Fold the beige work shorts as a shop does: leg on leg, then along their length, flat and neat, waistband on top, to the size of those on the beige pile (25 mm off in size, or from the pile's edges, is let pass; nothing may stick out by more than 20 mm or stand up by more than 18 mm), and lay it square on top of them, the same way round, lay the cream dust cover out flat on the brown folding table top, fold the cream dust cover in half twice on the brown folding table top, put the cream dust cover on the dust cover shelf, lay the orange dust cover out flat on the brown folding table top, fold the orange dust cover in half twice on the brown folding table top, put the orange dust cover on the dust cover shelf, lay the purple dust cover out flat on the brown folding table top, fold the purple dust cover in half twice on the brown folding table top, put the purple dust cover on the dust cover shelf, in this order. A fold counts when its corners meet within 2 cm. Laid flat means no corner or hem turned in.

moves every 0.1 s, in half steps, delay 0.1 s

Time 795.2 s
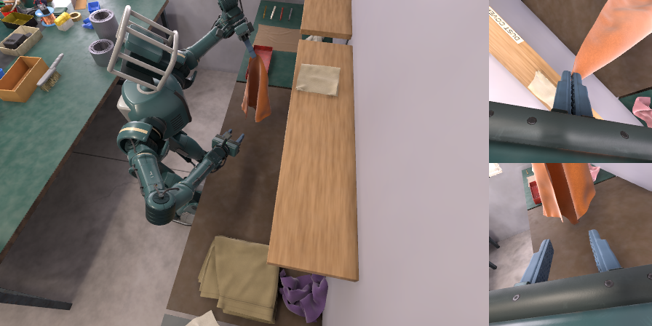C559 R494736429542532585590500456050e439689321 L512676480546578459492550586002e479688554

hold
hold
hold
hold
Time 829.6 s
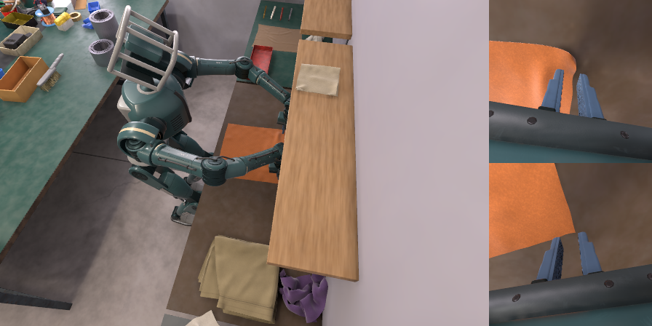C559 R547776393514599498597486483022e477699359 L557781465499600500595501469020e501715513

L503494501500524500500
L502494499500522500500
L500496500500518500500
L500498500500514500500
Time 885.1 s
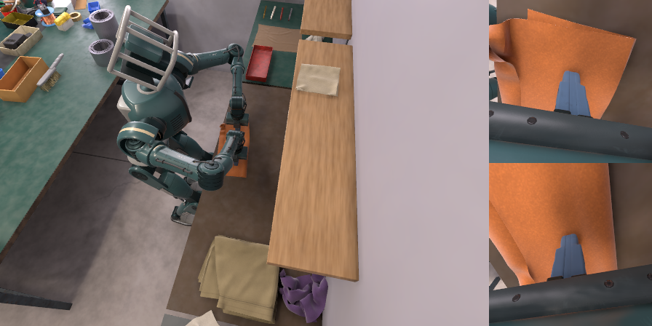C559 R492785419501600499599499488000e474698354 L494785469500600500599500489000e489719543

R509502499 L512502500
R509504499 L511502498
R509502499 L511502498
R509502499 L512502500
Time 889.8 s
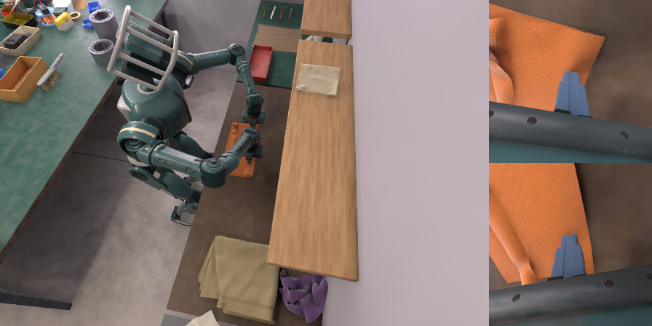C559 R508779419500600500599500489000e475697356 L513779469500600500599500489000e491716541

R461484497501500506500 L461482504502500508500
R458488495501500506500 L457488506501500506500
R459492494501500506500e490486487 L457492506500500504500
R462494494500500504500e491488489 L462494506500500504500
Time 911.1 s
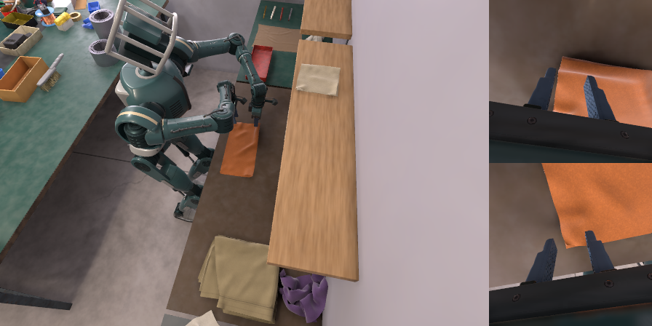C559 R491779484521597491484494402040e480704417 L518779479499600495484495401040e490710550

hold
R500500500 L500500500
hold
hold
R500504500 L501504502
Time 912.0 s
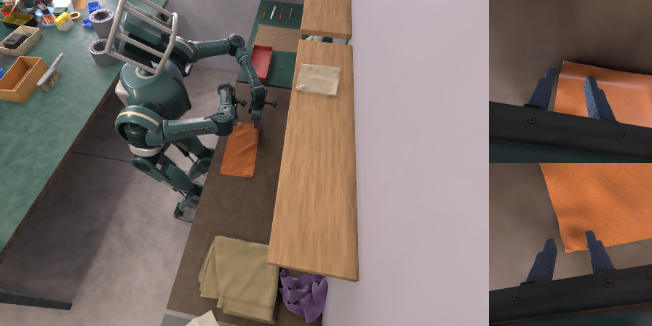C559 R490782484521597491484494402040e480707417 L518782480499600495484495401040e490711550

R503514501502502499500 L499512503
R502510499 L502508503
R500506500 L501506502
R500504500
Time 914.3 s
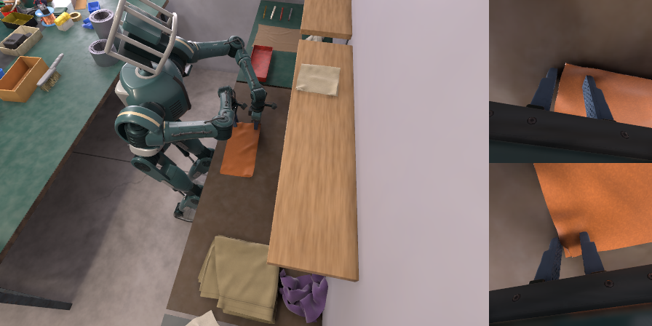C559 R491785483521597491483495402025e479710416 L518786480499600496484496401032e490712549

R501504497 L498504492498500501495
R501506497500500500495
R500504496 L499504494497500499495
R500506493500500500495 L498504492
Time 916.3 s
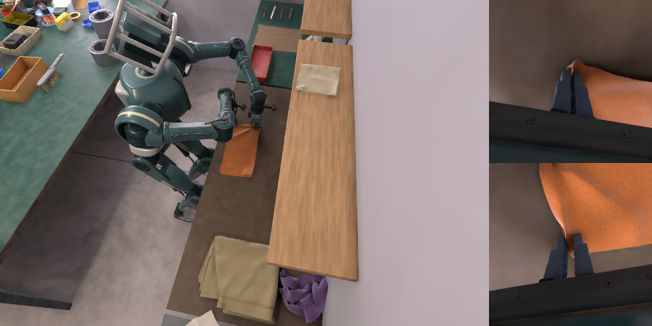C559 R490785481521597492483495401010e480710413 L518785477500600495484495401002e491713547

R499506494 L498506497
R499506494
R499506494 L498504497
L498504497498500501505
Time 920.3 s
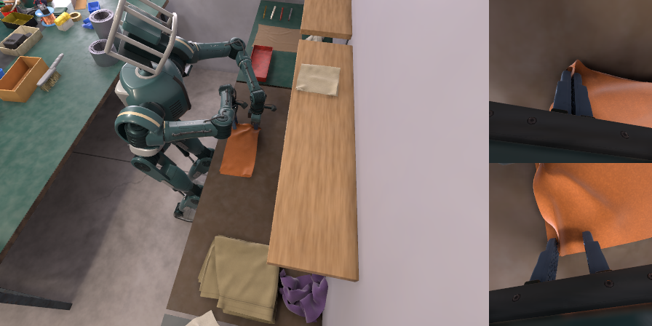C559 R490784479518596479483482403034e479711418 L518785476500600495484495401002e491713547

hold
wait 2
R500500500500500500504
R501500502503500498500
R502502503508500498500
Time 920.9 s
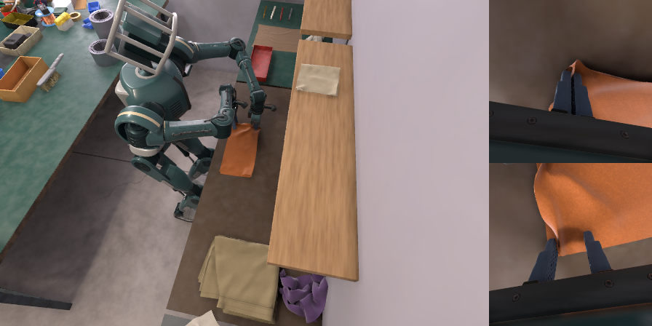C559 R490784479518596479483483403038e479711418 L518785476499600495484495401002e491713547

R502502503511500496500
R502500503514500496500
R501500506514500496500
R501502506512500497500
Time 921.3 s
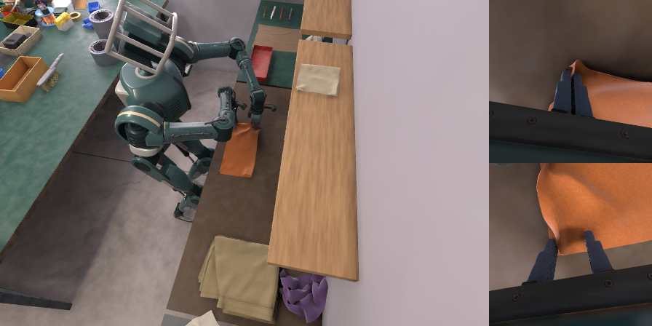C559 R490784480521597489483492402038e480711414 L518785476499600495484495401002e491713547

R500506504
R501508502504500500500
hold
hold
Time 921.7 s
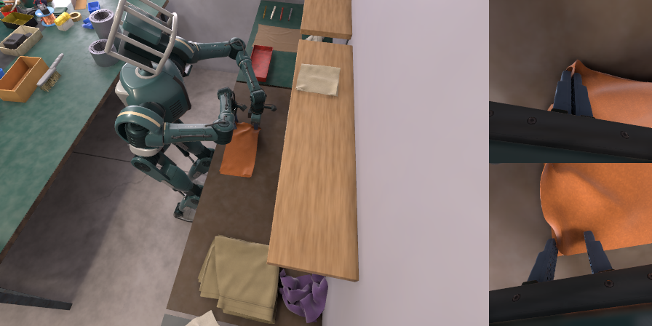C559 R490785481521597493483497402038e480712412 L518785476500600495484495401002e491713547

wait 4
R500504500
hold
R500506500
hold
hold
hold
R500504500500500500500
R500504500502500499500
R500506500
hold
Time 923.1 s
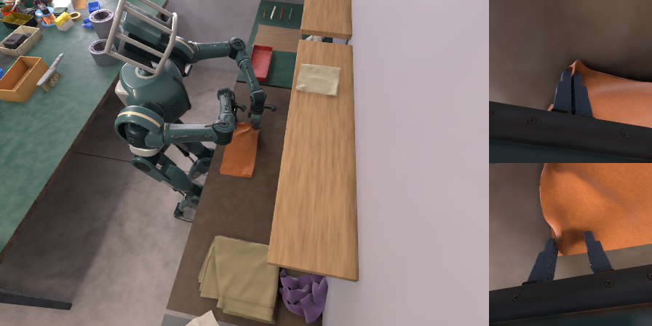C559 R490785481522597494483498402038e480712411 L518785476499600495484495401002e491713547

hold
R502506499498500501497
R501506497
R500504496500500500497
R499506494500500500497
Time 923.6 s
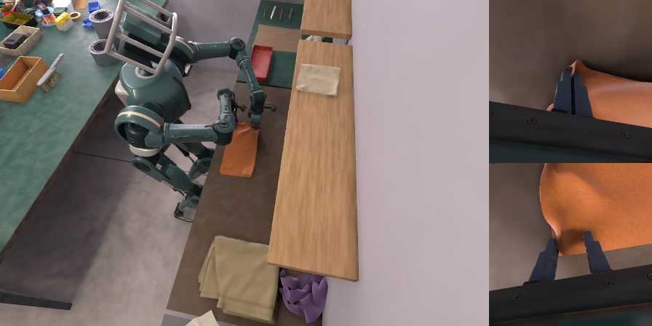C559 R490785481522597494483498402034e480712411 L518785476500600495484495401002e491713547

R500506496500500500497
R500506496498500501497
R500506496498500501497
R500506493500500500497
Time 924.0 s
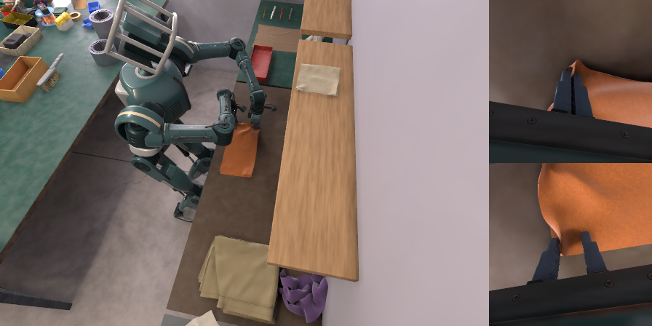C559 R490785480522597494483498401028e480712411 L518785476500600495484495401002e491713547

R500506493500500500497
R500506496498500501497
R500506496498500501497
R501506495500500500497
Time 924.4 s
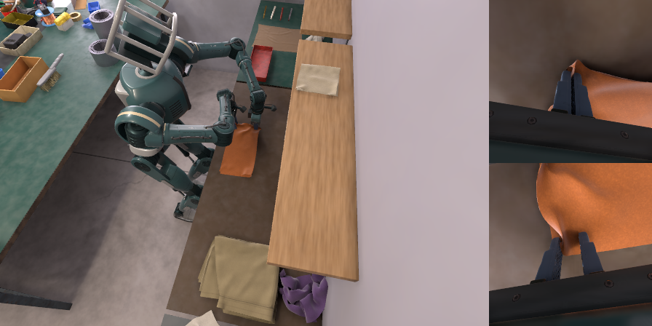C559 R490785480522597494483498401023e480712410 L518785476500600495484495401002e491713547

R501506495500500500497
hold
hold
R501506497500502500496
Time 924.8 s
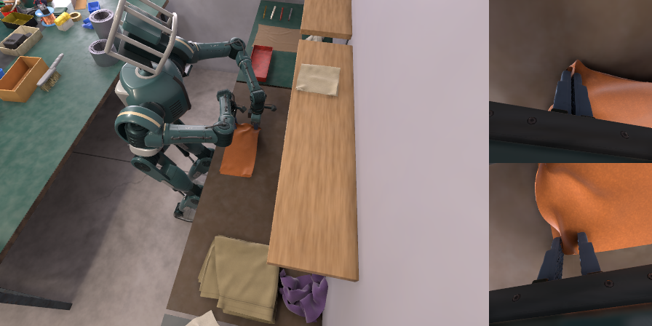C559 R490785479522597494483498401021e480712409 L518785476500600495484495401002e491713547

R500506496
R500506496498500501496
R500506496496500500500
R501506497496500500496
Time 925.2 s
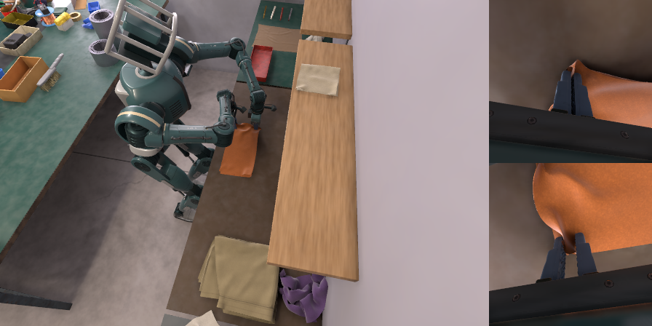C559 R490785479522597494483497402015e480712410 L518785476500600495484495401002e491713547

R500506496
R500506496497500502497
hold
R500506496498500501497
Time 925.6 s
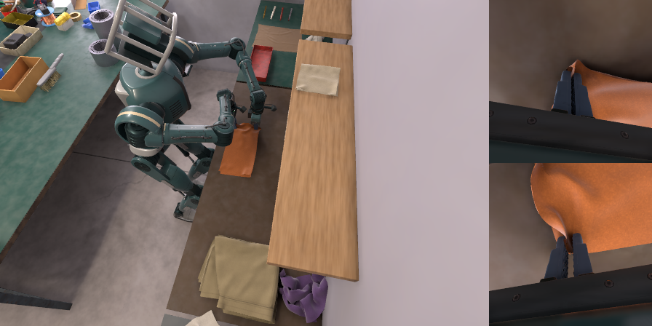C559 R490785478521597491483495402008e480712410 L518785476500600495484495401002e491713547

hold
R501506495
R500506493498500501497
hold
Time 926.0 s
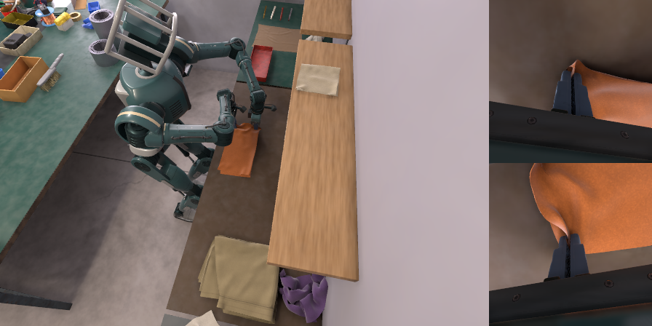C559 R490785478521597491483495402002e480712410 L518785476500600495484495401002e491713547

R500506493
R500506493500500500506
hold
hold
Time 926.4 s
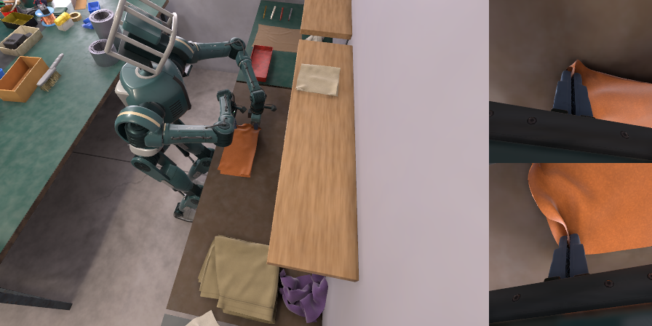C559 R490785477521597492483496402002e480712409 L518785476500600495484495401002e491713547

hold
hold
R500506496497500499504
hold
hold
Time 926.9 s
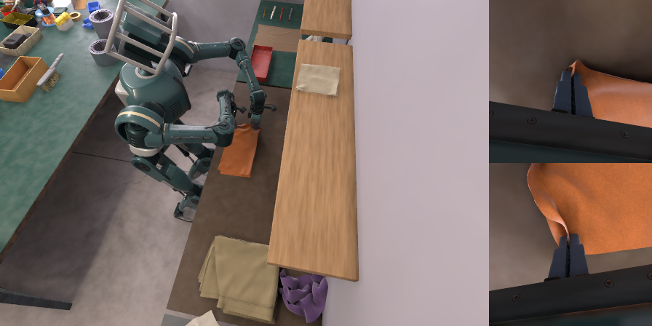C559 R490785477522597492483495402002e480712409 L518785476500600495484495401002e491713547

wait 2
R498500497 L501500497
R498494497499500503500 L501492497501500502500
R499484498499500503500 L501482497
R499476498 L501474497
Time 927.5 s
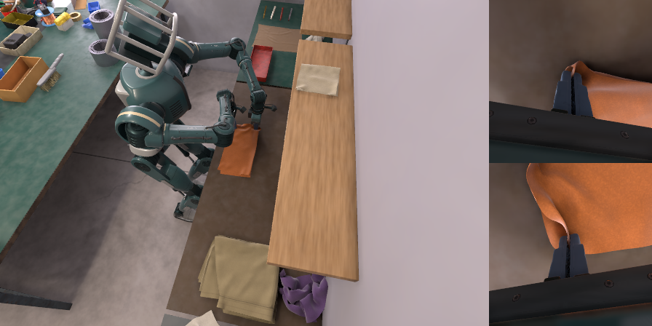C559 R489783477520597491483494402002e481711409 L518784476499600495484495401002e491712547

R498474497 L501472495
R500474496 L500474493
R500476493 L498476492
R499480494 L499480494
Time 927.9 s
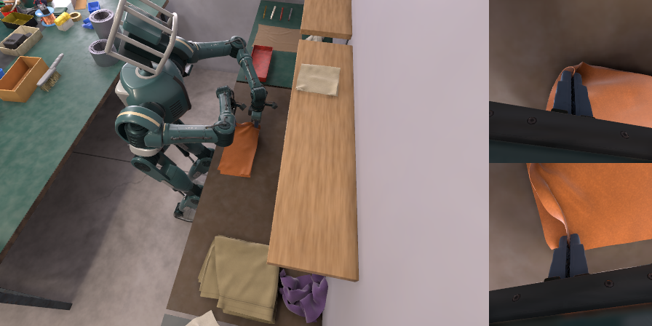C559 R489778476520597491484494402002e481709407 L518778474499600495484495401002e492710547

R500484496 L500486496
R501490497 L501490497
R499496498 L499494498
hold
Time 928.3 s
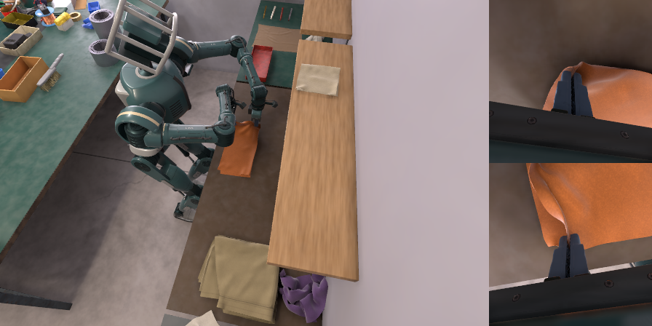C559 R489775475520597491483494402002e482707406 L517775474499600495484495401002e492709546

R500500500
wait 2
R502504503499500503500 L501506502
R501510506500500504500 L500512504501502502500
R501516509502502508500 L500520507501502506500
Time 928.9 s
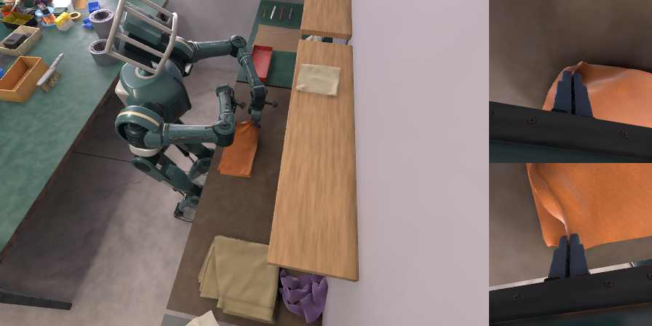C559 R489776475519598491483494402002e482708407 L518776474499600495484495401002e492710546

R502518511503502510500 L500522507501502506500
R502516511502500508500 L502522508501500506500
R502516511501500506500 L502520508
R502512508501502506500 L500514504501500502500
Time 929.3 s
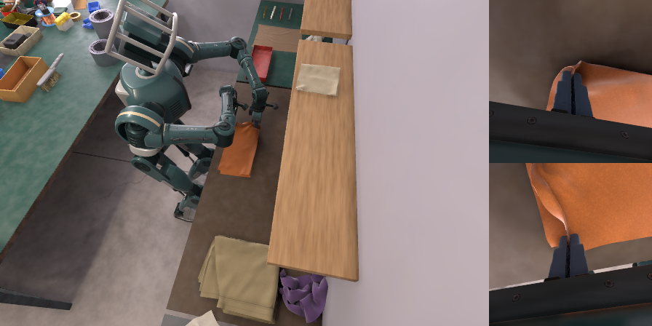C559 R489779478513599492483494402002e481711408 L518781476494600496484495401002e492712546

R501508506 L499510503501502502500
R499504503501500502500
L501502502
hold
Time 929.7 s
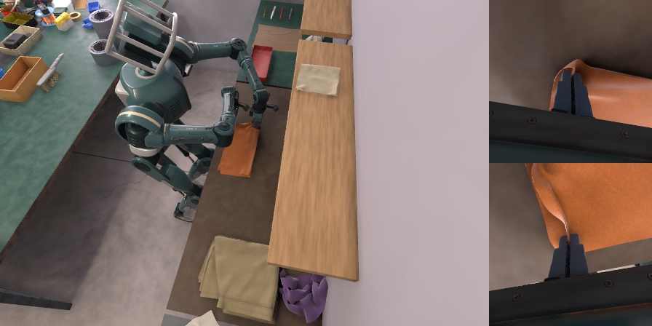C559 R490781479511599492483494402002e480712409 L518782476493600496483495402002e492712546

hold
R500500504500500500540
R500500507500500500540
R497498511503500501540
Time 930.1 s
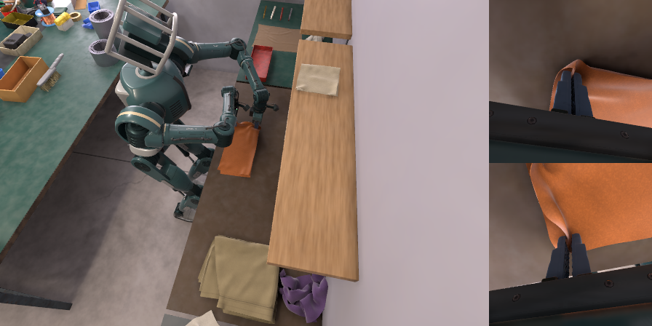C559 R490781479510599493483494402015e480712410 L518782476493600496483495402002e492712546

R496498514503500501533
R496500514502500499500
R498500508
R499500503
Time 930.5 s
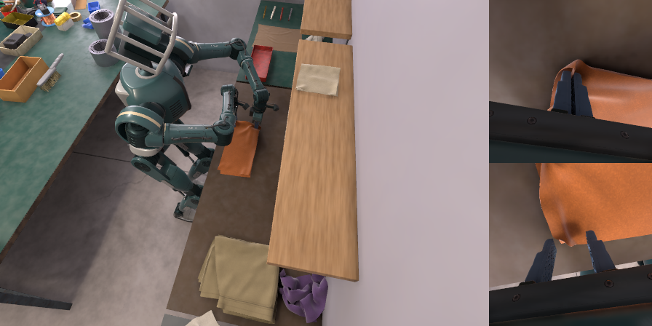C559 R489781482511599494483496402048e480713411 L518782476493600496483495402002e492712546

hold
hold
R501502502500500500504
R502504503
R500504504
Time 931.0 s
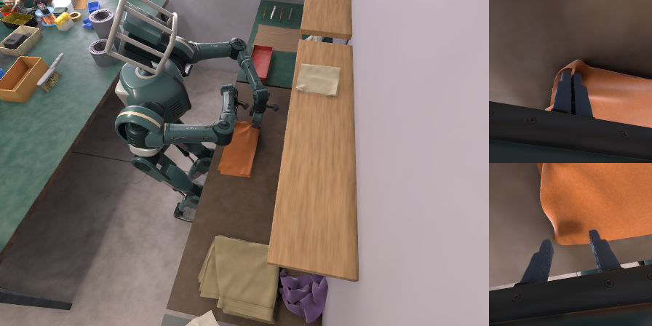C559 R489781482511599494483496402052e480713412 L518782476493600496483495402002e492712546

R502504503
hold
hold
hold
R500504500
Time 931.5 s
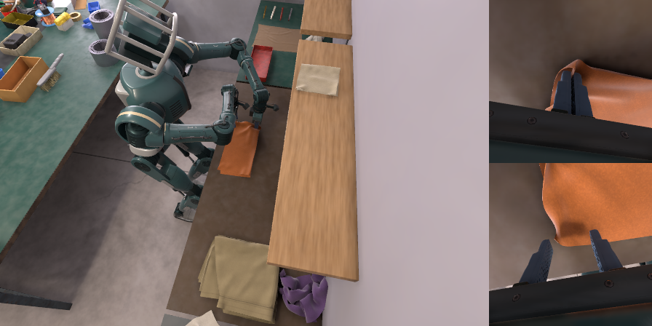C559 R489782483511599494483496402052e480713412 L518782476493600496483495402002e492712546

R500508500498500501500e500496504
R500514500
R500516500
R500512500499500498500
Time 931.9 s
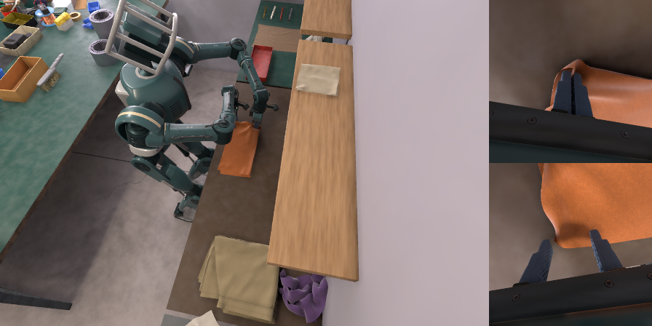C559 R489784483510599493483495402052e479714413 L518782476493600496483495402002e492712546

R500508500
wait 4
R500504500
R500506500
hold
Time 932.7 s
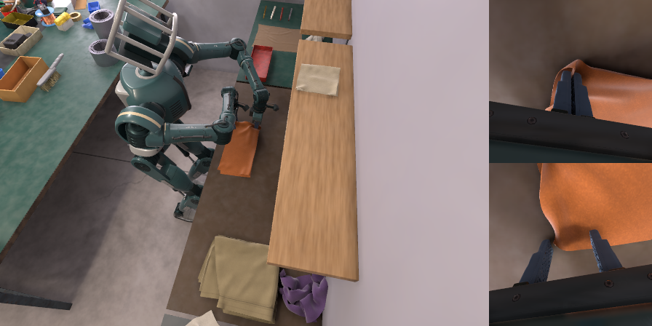C559 R489785483511599493483495402052e479714413 L518782476493600496483495402002e492712546

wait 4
R499506498498500501496
hold
R500504496498500501496
R499504494498500501496
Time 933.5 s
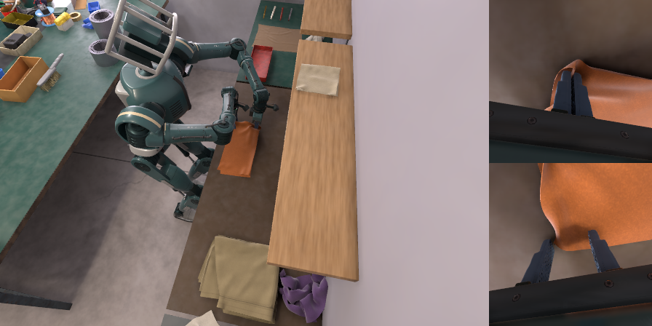C559 R489785483511599494483496402047e479714413 L518782476493600496483495402002e492712546

R498504492
R498504492497500499496
hold
R500504493498500501496
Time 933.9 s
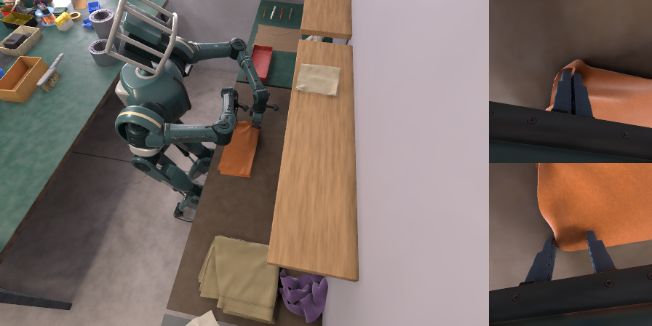C559 R489785483511599494483496402042e479714413 L518782476493600496483495402002e492712546

R500506493
R500506493498500501496
hold
R499506494497500499496
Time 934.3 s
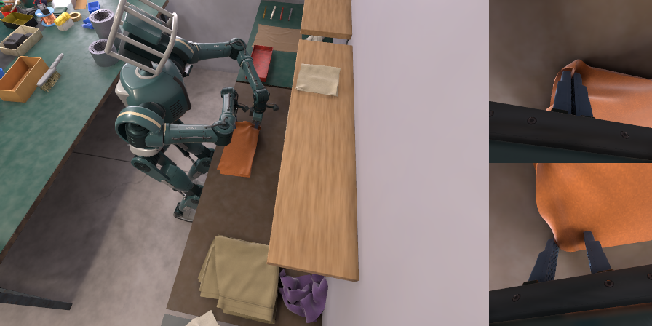C559 R489785482511599494483496402035e479714412 L518782476493600496483495402002e492712546

R500506493
R500506493498500501496
R499504491
R500504493498500501496
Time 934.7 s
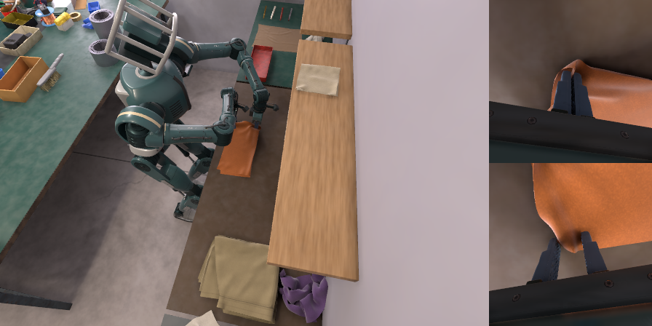C559 R489785481511599493483495402028e480714411 L518782476493600496483495402002e492712546

R500506496497500499500
R501506497497500499496
R500504496
R500504496498500501496
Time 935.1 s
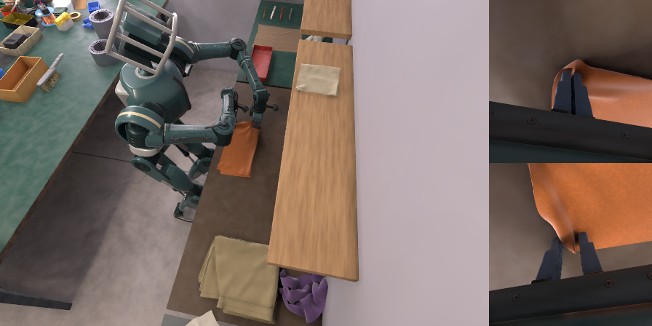C559 R489785481511599492483494402022e480714411 L518782476493600496483495402002e492712546

R500506496
R500506496500500500496
R500504496
R501504497497500499496
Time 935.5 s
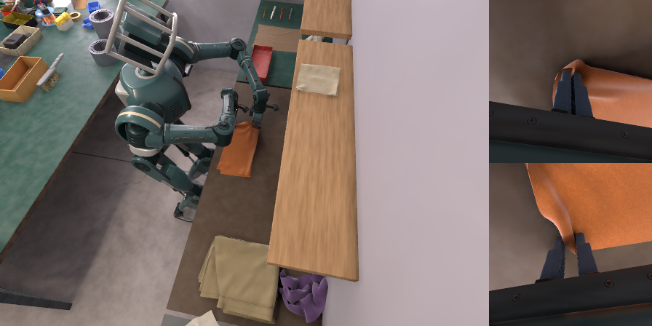C559 R489785480510599492483494402015e480714411 L518782476493600496483495402002e492712546

R500504496
R501506497500500500497
R501504497
R501504497500500500497
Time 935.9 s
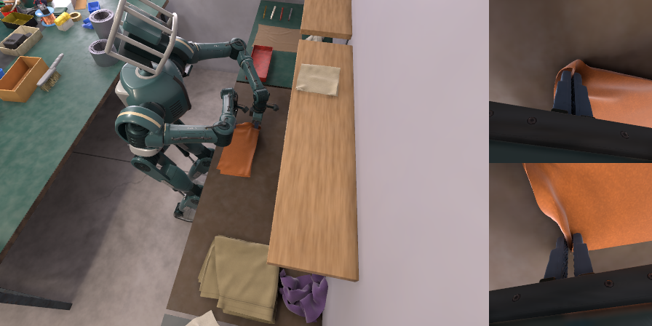C559 R489785479510599491483492402009e480714411 L518782476493600496483495402002e492712546

hold
R500506496
hold
R500504496498500501500
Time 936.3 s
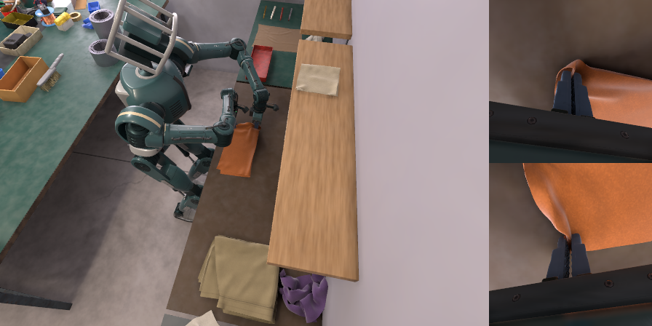C559 R489785479510599491483493402005e480714410 L518782476493600496483495402002e492712546

R499504494
R499506494
hold
R500504496497500499500
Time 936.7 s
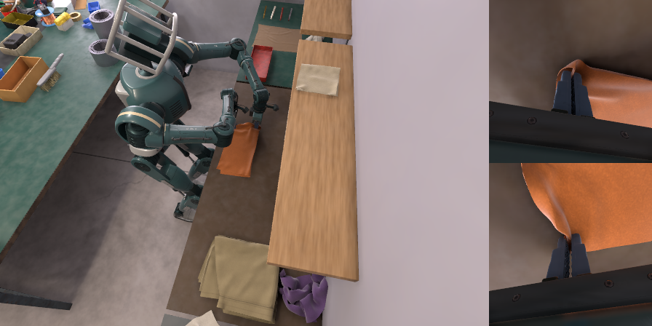C559 R488785478510599490483492402005e480714410 L518782476493600496483495402002e492712546

R499504494
R499506494
hold
hold
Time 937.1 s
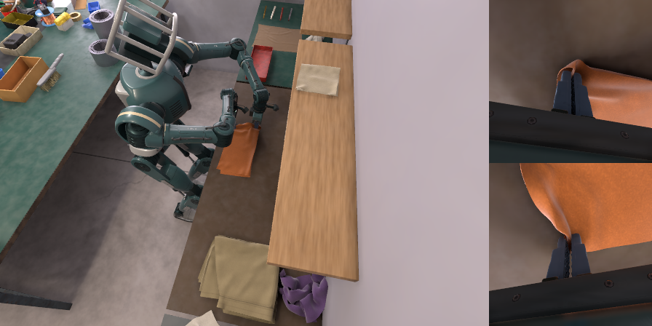C559 R488785478511599490483491402005e480714410 L518782476493600496483495402002e492712546

R500504496
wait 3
R501504497498502501504
hold
hold
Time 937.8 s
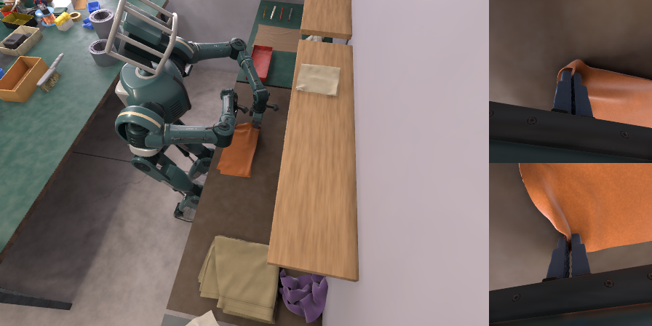C559 R488785477510599489482491402005e480714410 L518782476493600496483495402002e492712546

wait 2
R501498497502498499500 L501498497
R501488497 L500494496498498501500
R500476496502498496504 L499488494497498499500
R498468497 L499482494497498499500
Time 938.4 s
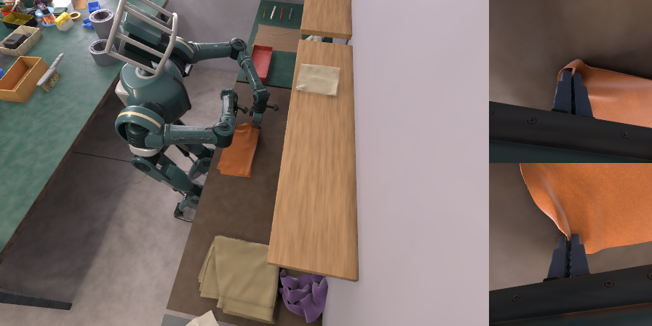C559 R488784477511599490483492402004e480713408 L518782476493600496484494401002e492712546

R499466494502498499500 L498478489
R498468489 L498474485
R498468485502500499500 L497470483502500499500
R495470484 L498468485
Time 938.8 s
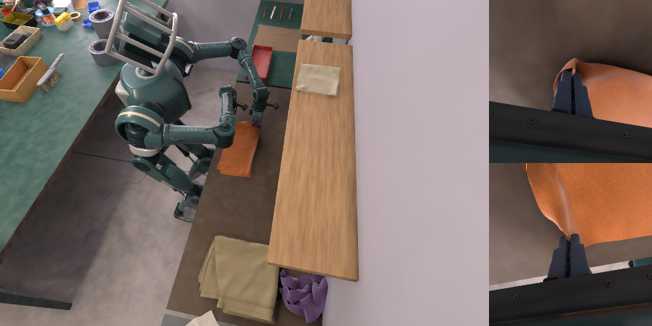C559 R488776475512599491484493401004e482709405 L517776473493600495484494401002e493710544

R496476486 L498472485
R498480489 L497478488e507484489
R498484492 L498484492
R499490494 L499488494
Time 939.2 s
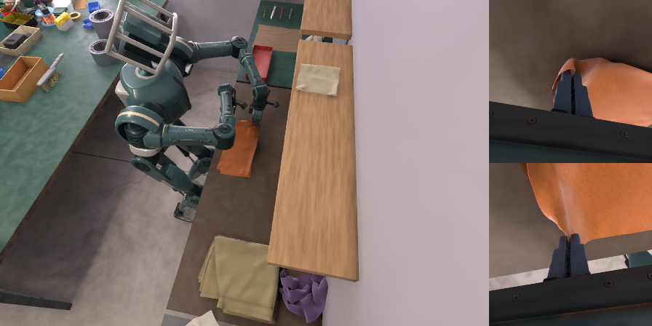C559 R487771472513599492484494401004e482707402 L517770470494600496484495401002e494707543

R499496498
R500498500
L500500500
hold
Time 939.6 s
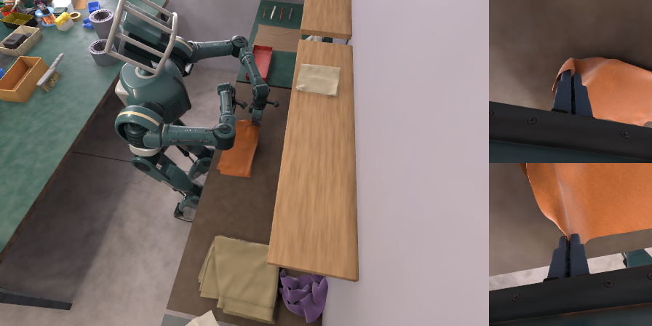C559 R487770472513599492484494401004e482706401 L517769470494600495484494401002e495707542

R500498500503500501500 L499498498502500499500
R499492494 L499492494
R497484488 L499486487503500501500
R497476479503500498500 L497478479504500500500
